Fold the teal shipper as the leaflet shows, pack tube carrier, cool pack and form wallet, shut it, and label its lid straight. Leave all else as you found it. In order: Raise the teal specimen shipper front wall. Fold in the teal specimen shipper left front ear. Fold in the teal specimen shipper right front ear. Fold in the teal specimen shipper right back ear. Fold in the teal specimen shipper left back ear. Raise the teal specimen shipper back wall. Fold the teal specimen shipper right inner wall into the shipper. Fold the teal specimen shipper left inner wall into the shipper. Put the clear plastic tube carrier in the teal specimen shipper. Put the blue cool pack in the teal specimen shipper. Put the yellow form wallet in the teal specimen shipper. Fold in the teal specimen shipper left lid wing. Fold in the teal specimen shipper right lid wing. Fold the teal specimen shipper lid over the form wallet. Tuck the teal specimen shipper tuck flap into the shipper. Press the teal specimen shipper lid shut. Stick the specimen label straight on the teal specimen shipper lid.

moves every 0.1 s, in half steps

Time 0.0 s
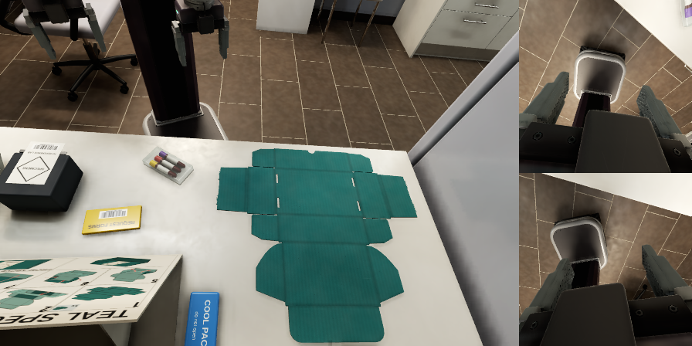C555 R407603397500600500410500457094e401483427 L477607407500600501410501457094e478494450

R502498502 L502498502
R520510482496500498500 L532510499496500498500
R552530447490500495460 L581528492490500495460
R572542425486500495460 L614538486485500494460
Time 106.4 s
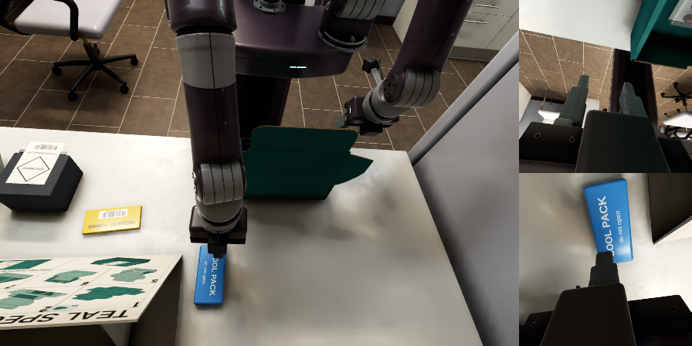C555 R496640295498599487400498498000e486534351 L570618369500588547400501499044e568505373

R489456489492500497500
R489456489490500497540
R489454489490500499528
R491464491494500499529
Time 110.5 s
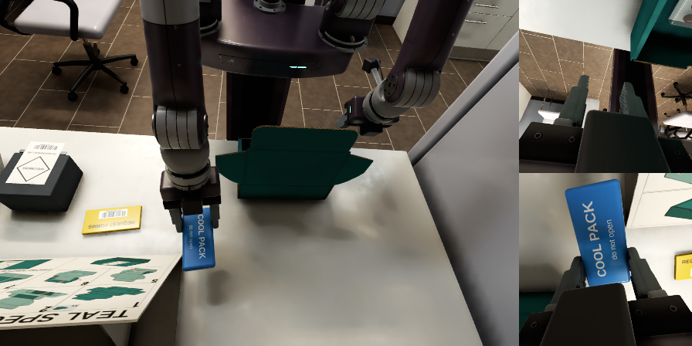C555 R486630305504598479401500483057e476517361 L570618369500588547400501498044e568505373

R433484600502462502500
R433484600502462502500e451464545
R433486600502462502500e451466549
R439486602502458500500e455476562 Le500502500
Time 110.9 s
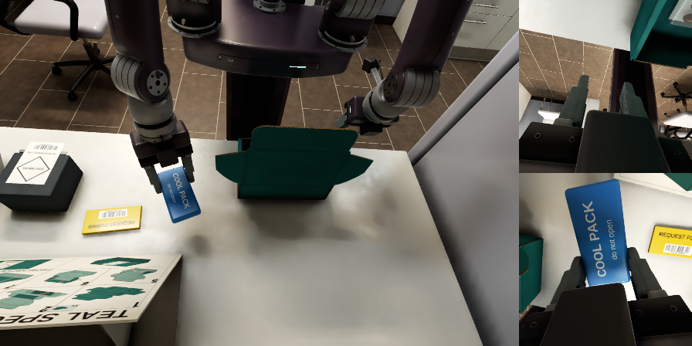C555 R471627326509598481411500455057e466508372 L569618369500588547400501498044e568505373

R460488608502450500500
R493488608500444502500
R543492589500444502500
R586498563502446500500
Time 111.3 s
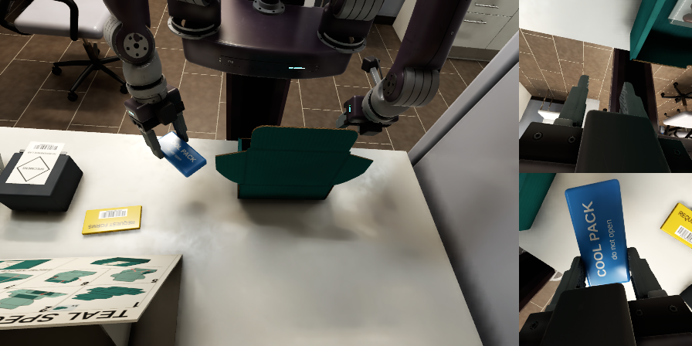C555 R468625350516598486438499422058e464505387 L569618369500588547400501498044e568505373

R608502540502452500500
R616502526502460498500
R620500523500462498500
R619500520500462496500
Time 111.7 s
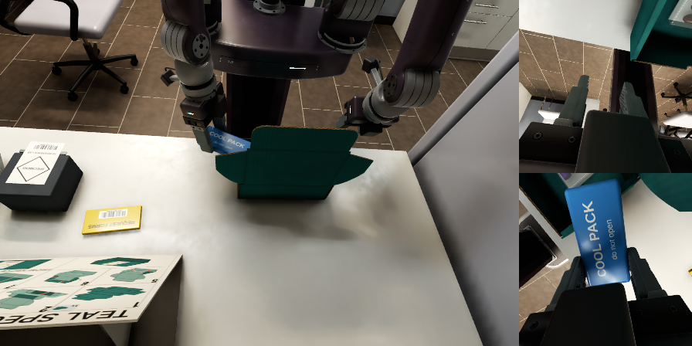C555 R489626356518598492463500407058e477505388 L569618368500588547400501499044e568505373

R619500520500462496500
R619500520500462496500
R619498519500462496500
R611498520500464498500e565508495
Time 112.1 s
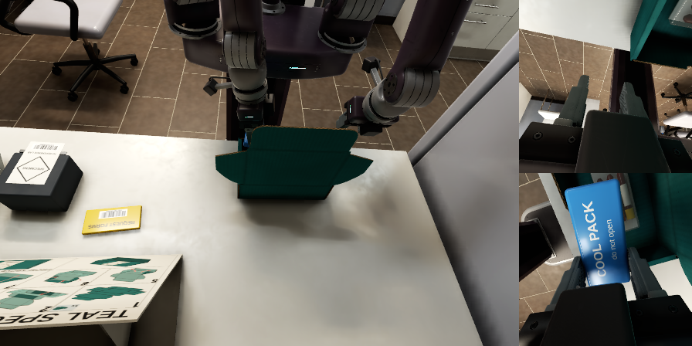C555 R518627361519598499494500400058e491507387 L569618369500588547400501499044e568505373

R569498513500478498500e542506498
R524496504e512504501
Re498502502
R498496502 Le499502506
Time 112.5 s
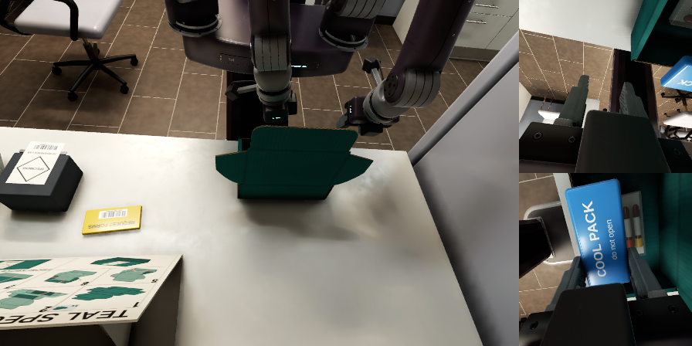C555 R527627363520598501504500400058e497507387 L570618369500588547400501499044e568505372

hold
hold
R501510472
R500524446e511530453
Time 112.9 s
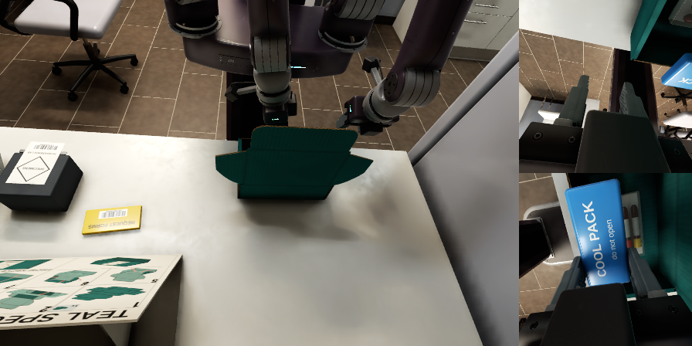C555 R527627362520598501504500400058e497509385 L570618369500589547400501499044e568505373

R499538448e511538449
R500550462e513544455
R500560482e511554469 Le500502500
R498562496e510556479 Le500500498
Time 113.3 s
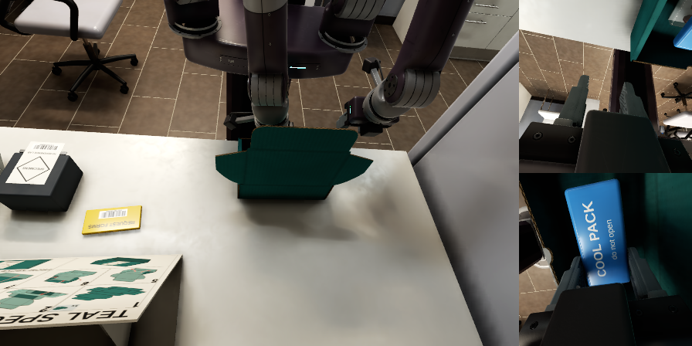C555 R527637352520598502504501400058e500519375 L570618368500588547400501499044e568505373

R498550502
R500532502
R500514502
R500502502498500500514
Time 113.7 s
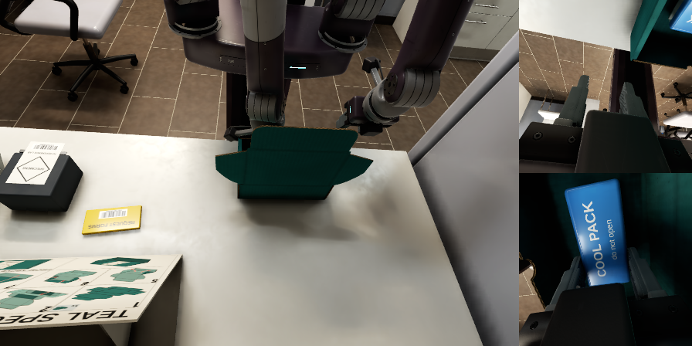C555 R527647351521598501504500400058e501526373 L570618369500588547400501499044e568505373

R498500502
R498500502500500500500
hold
hold
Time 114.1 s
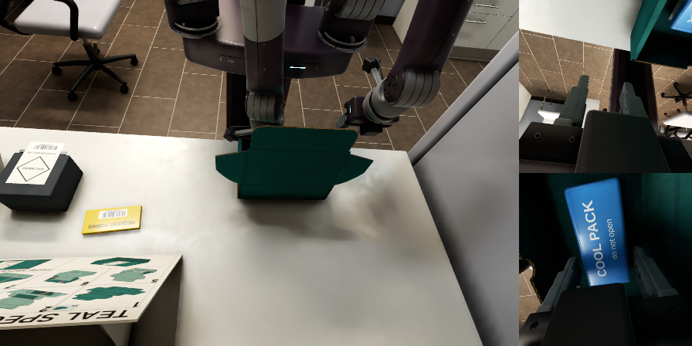C555 R527647351520598501504500400072e501526373 L570618369500588547400501499044e568505373

hold
R500466504
R499434506
R499424514
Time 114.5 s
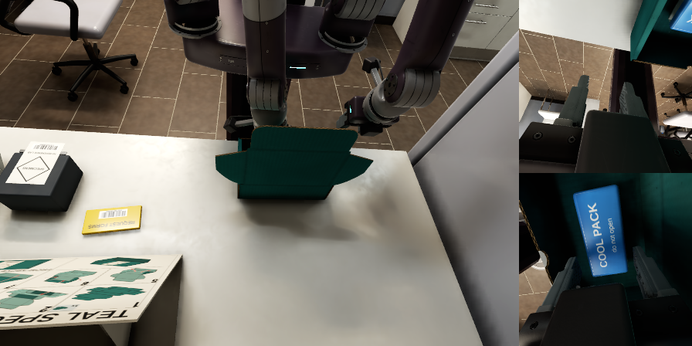C555 R527640352520598500504500400072e499520376 L570618369500588547400501499044e568505373

R490428523
R448450521500498504500
R400474516501496508500
R378486511501494508500
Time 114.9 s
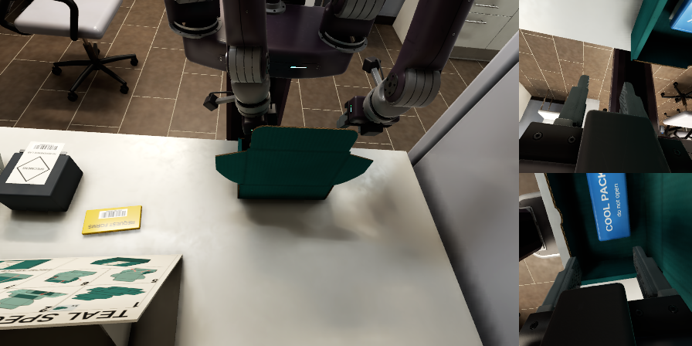C555 R512629355517598501506500400072e491509381 L570618369500588547400501498044e568505373

R374490509499494508504
R375492501499494510500
R378492489499494512500e443488486
R380496475501496512500e445494472 Le500500502
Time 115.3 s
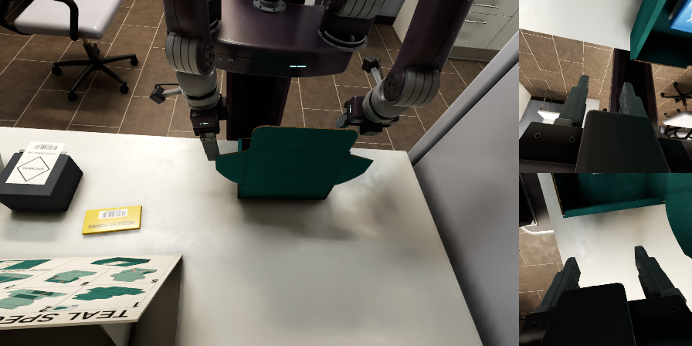C555 R486626353512599500510499401076e477506382 L569618369500589547400501498044e568504372

R384500460501496510504
R391502446499496508500
R396500435497498508500
R399502429499498510500
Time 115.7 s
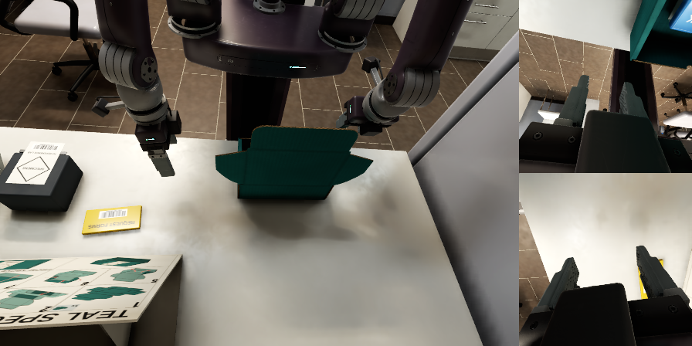C555 R462627340508600501513500401080e464508375 L569618369500589547400501498044e568505373

R401504425499496510500
R403504425499496508500
R401502425499498508503
R401502425497498508500
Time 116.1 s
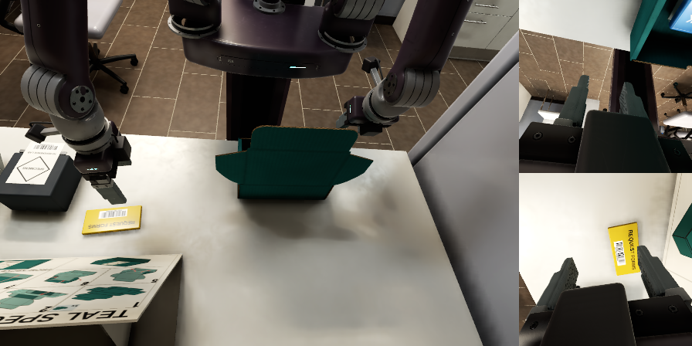C555 R444628326503600501515501401082e454516367 L569618369500589547400501498044e568505373

R409502430497496508500
R442502458
R481500486
hold
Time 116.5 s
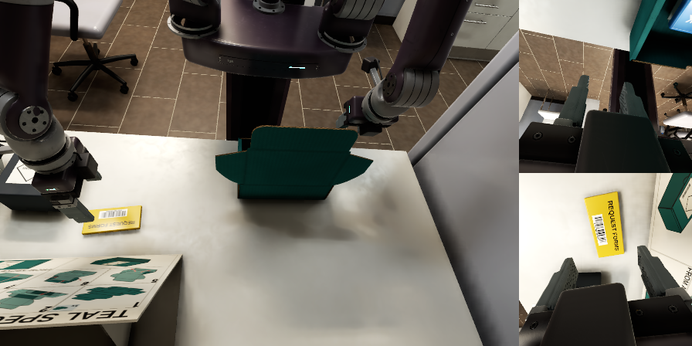C555 R431629316500600500517500401083e448522363 L569618369500588547400501498044e568505373

R502496502
R500498502
hold
hold
hold
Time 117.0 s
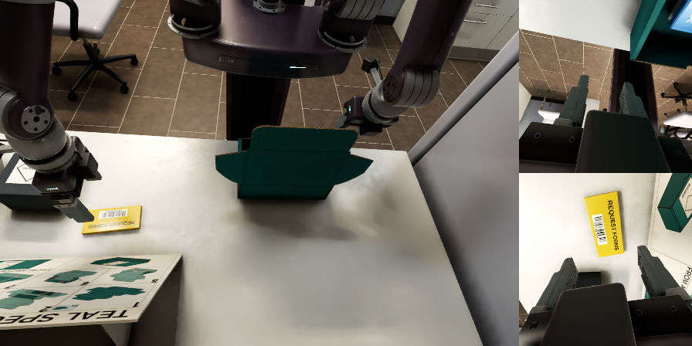C555 R431629316500600500517500401083e448522363 L569618369500588547400501499044e568505373

R512542499
R520586498
R516588498
R508572501500500500495
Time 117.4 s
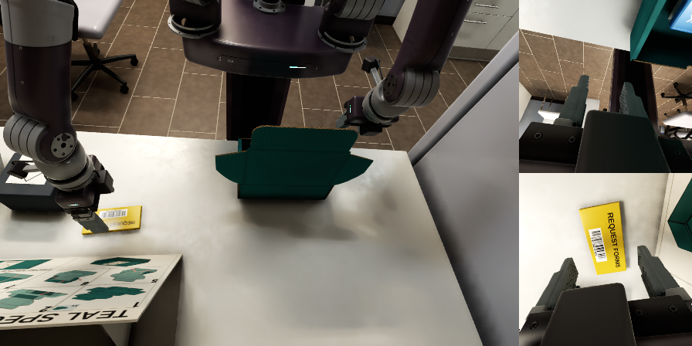C555 R434641315500600501517501401083e448532358 L569618369500588547400501498044e568505373

R504560502
R502550502
R502530502
hold
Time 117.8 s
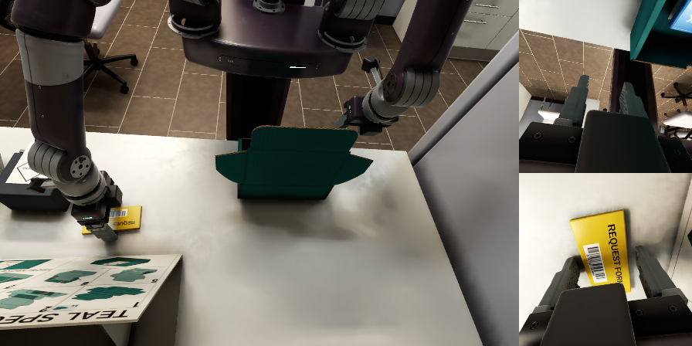C555 R434654315500600501517501401077e447540355 L569618369500588547400501499044e568505373

hold
R502498502498502500496
hold
R502500500500500500500
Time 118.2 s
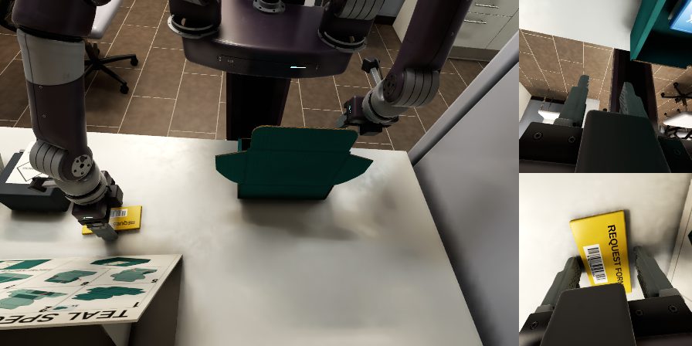C555 R434654315500600500516500401073e447540355 L569618369500588547400501499044e568505373

hold
R500498502500500500495
R500498502
R500498500498500500495
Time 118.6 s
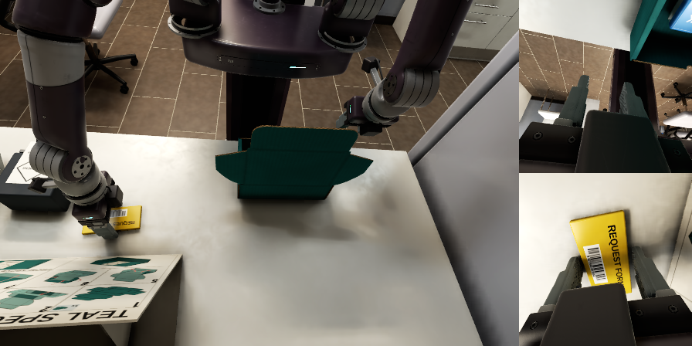C555 R434654315500600500516500401069e447540355 L569618369500588547400501499044e568505373

hold
R502498502500500500495
R502500502
R500498502500500500495
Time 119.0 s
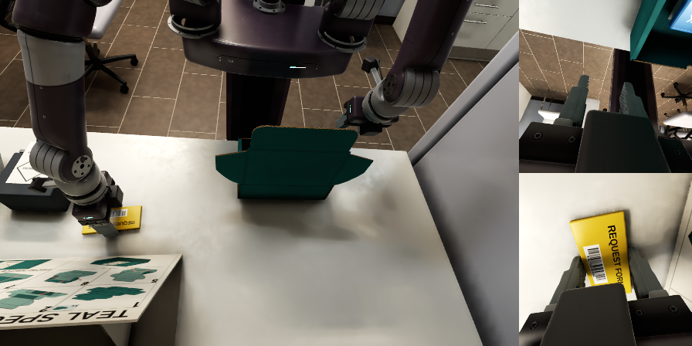C555 R434654315500600500516500401059e447540355 L569618369500588547400501499044e568505373

hold
hold
R502498500498500500495
hold
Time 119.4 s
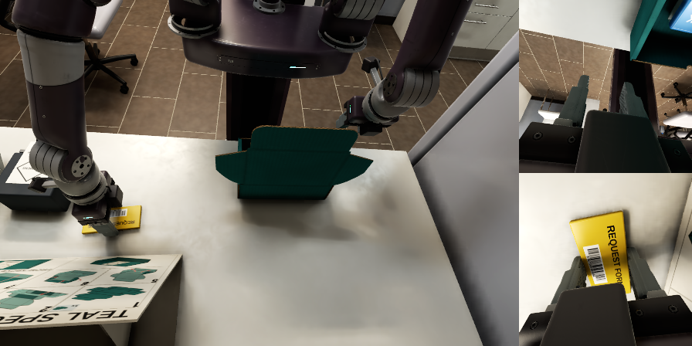C555 R434654315500600500516500401056e447540355 L569618369500588547400501499044e568505373

hold
R502458502
R502416502500500500500
R502400502
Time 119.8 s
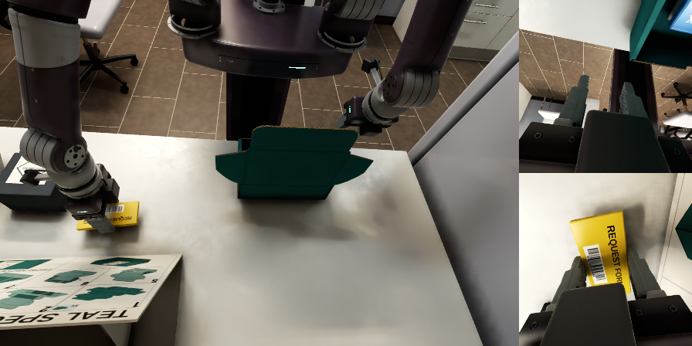C555 R434645315500600499516499401056e448533357 L569618368500588547400501499044e568505373

R507406509
R537438534
R570470562502502500500
R585484575502504500500
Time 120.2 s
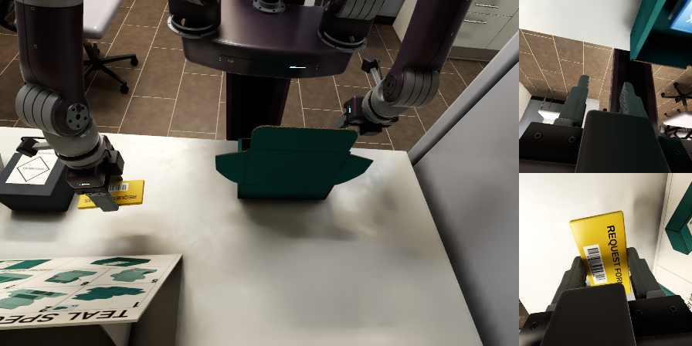C555 R442631322499600499515499401056e454519365 L569618369500588547400501499044e568505373

R586486577
R586488577502502498500
R586488577502504498500
R587488575
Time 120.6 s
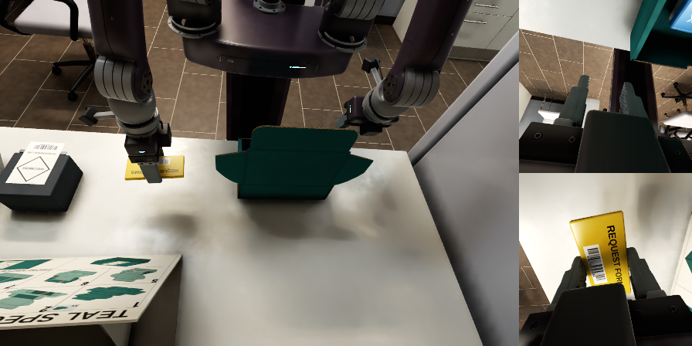C555 R459629336499600499513499401056e465510373 L569618369500588547400501499044e568505373

R589488574500504498500
R594490566
R601492557502504498500
R606494541
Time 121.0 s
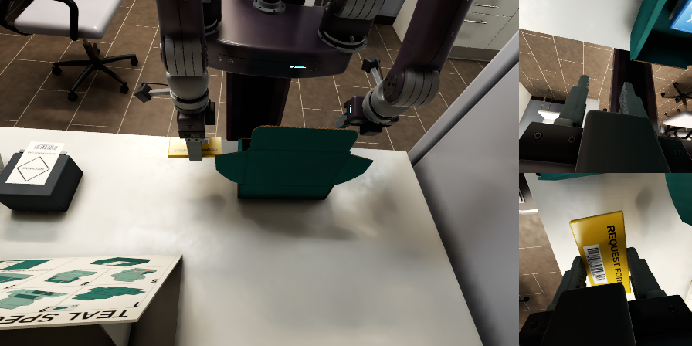C555 R482627352498600499510499401056e478505381 L569618369500588547400501499044e568505373

R610498530502504496500
R613500518500504496500
R614502506500504498500
R615504500500504498500
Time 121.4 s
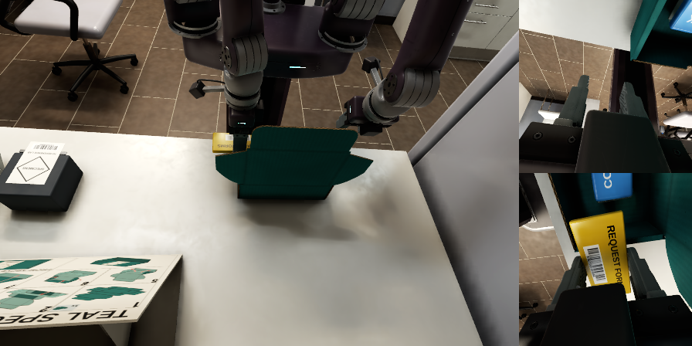C555 R506627356498600499507500400056e492507383 L569618369500588547400501499044e568505373

R615504496500504496500
R615504494500504496500
R607504495
R567502497500502498500
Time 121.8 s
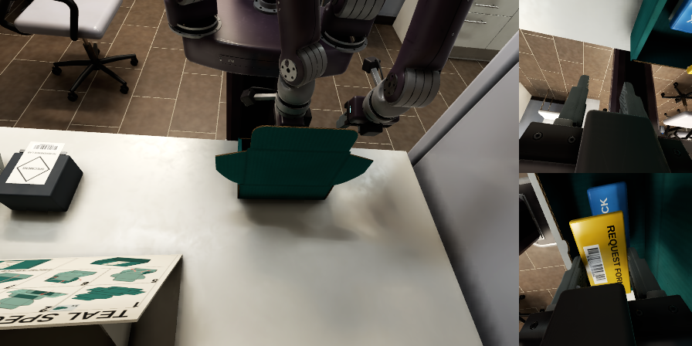C555 R528628355499600500505500400056e506512383 L570618369500588547400501499044e568505373

R522500500
hold
hold
hold
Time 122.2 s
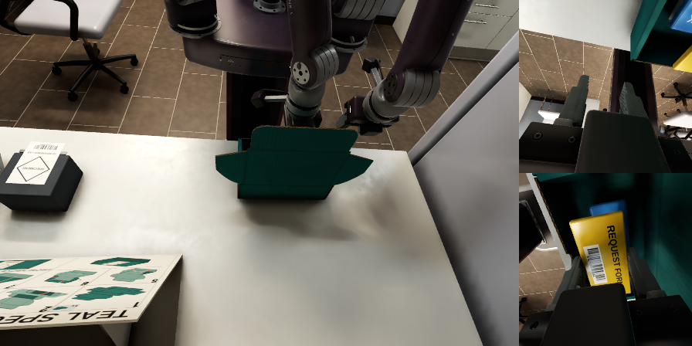C555 R533629355499600500504500400056e507513383 L569618369500588547400501499044e568505373

hold
R497536488
R494570477
R496570483
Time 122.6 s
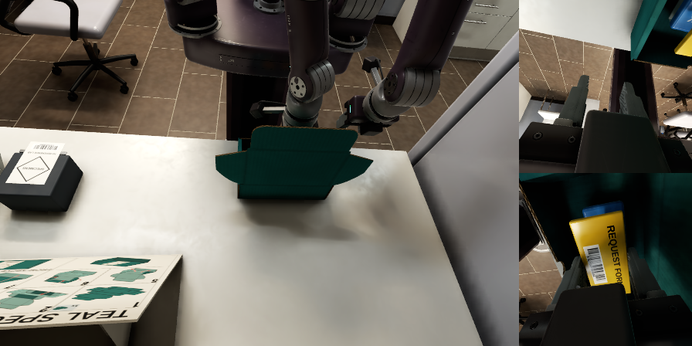C555 R533636352499600500504500400056e509519378 L570618369500589547400501498044e568505373

R498552496
R500526502
R498508504498500498516
R498500502
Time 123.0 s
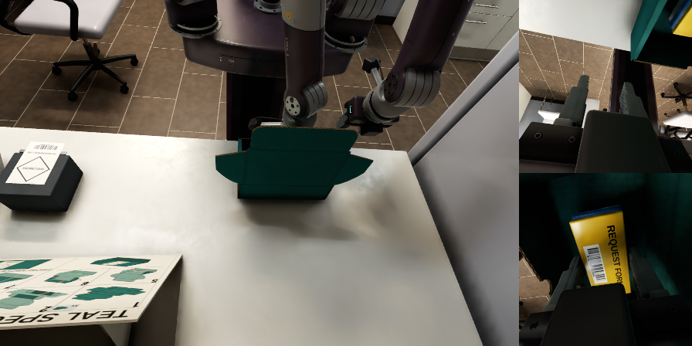C555 R533644351500600500504500400061e511524376 L570618369500588547400501499044e568505373

R498498500500500500500
hold
hold
hold
